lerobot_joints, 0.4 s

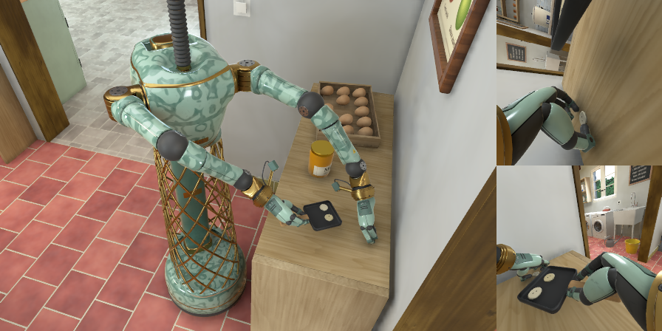R joints 92 -15 46 73 11 38 10, 463 180 64, 14 80 -58, 98 -17 0, 5, tips 13 27 104, 13 51 105, 5 38 52. L joints 95 23 -6 51 -88 21 29, 557 358 0, 30 40 -87, -81 59 -1, 17, tips 14 -19 90, 14 -60 92, 5 -37 62. Torso joints 728. Camera 974 -231 841, -67 31 -68, 42 91 0
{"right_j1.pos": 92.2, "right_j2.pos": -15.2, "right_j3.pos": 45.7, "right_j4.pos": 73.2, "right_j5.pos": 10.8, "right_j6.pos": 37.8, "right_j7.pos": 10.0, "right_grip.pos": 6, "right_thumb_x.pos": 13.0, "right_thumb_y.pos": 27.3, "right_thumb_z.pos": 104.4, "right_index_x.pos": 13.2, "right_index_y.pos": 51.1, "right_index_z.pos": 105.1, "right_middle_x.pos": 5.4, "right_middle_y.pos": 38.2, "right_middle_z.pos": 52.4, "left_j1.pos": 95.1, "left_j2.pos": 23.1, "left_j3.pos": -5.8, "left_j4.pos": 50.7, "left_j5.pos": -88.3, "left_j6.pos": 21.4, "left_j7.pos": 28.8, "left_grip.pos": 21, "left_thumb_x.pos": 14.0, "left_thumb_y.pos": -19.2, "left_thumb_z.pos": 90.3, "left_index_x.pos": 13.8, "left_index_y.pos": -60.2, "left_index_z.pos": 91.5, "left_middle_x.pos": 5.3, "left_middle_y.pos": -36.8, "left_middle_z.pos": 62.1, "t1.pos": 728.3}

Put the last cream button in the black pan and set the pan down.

{"right_j1.pos": 92.2, "right_j2.pos": -15.3, "right_j3.pos": 45.7, "right_j4.pos": 73.2, "right_j5.pos": 10.8, "right_j6.pos": 37.8, "right_j7.pos": 9.9, "right_grip.pos": 0, "right_thumb_x.pos": 16.1, "right_thumb_y.pos": 55.2, "right_thumb_z.pos": 91.4, "right_index_x.pos": 18.4, "right_index_y.pos": 24.2, "right_index_z.pos": 91.2, "right_middle_x.pos": 5.3, "right_middle_y.pos": 37.7, "right_middle_z.pos": 52.6, "left_j1.pos": 95.3, "left_j2.pos": 23.4, "left_j3.pos": -5.5, "left_j4.pos": 51.4, "left_j5.pos": -87.8, "left_j6.pos": 21.2, "left_j7.pos": 27.7, "left_grip.pos": 13, "left_thumb_x.pos": 14.2, "left_thumb_y.pos": -22.4, "left_thumb_z.pos": 90.3, "left_index_x.pos": 14.3, "left_index_y.pos": -52.7, "left_index_z.pos": 91.4, "left_middle_x.pos": 5.3, "left_middle_y.pos": -36.8, "left_middle_z.pos": 61.8, "t1.pos": 728.2}
